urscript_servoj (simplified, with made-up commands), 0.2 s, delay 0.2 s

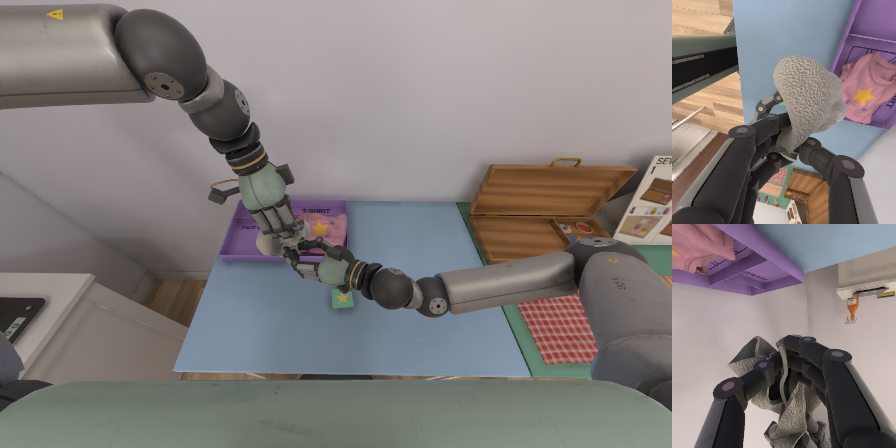R joints 61 43 -111 134 27 -30 -43, 415 90 988, 50 84 -21, -86 51 0, 1, tips 0 -9 144, 23 8 147, 0 10 145, -23 21 147. L joints 123 41 -105 123 -66 35 2, 406 95 1085, -15 -27 -95, 98 5 -17, 4, tips 0 15 143, 23 2 146, 0 -6 148, -23 9 141. Torso joints 731. Base. Head 0 52. Camera 130 0 1451, 62 0 -79, 0 -100 0
right: servoj([1.0729, 0.7531, -1.9359, 2.3349, 0.4770, -0.5157, -0.7422])
right: rq_move(253)
right: set_thumb([0.000, -0.009, 0.144])
right: set_index([0.023, 0.008, 0.147])
right: set_middle([0.000, 0.010, 0.145])
right: set_ring([-0.023, 0.021, 0.147])
left: servoj([2.1536, 0.7164, -1.8365, 2.1397, -1.1473, 0.6113, 0.0424])
left: rq_move(248)
left: set_thumb([0.000, 0.015, 0.143])
left: set_index([0.023, 0.002, 0.146])
left: set_middle([0.000, -0.006, 0.148])
left: set_ring([-0.023, 0.009, 0.141])
set_torso([0.731])
set_base([0.000, 0.000, 0.0000])
set_head([-0.0014, 0.9013])

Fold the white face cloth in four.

right: servoj([1.3111, 0.8141, -1.9332, 2.4032, 0.1725, -0.5423, -0.4318])
right: rq_move(255)
right: set_thumb([0.000, -0.003, 0.142])
right: set_index([0.023, 0.009, 0.147])
right: set_middle([0.000, -0.001, 0.140])
right: set_ring([-0.023, 0.022, 0.147])
left: servoj([2.1441, 0.8749, -1.8660, 2.2022, -1.0963, 0.5724, -0.0568])
left: rq_move(254)
left: set_thumb([0.000, -0.004, 0.133])
left: set_index([0.023, 0.014, 0.139])
left: set_middle([0.000, 0.012, 0.139])
left: set_ring([-0.023, 0.010, 0.140])
set_base([0.000, 0.000, 0.0004])
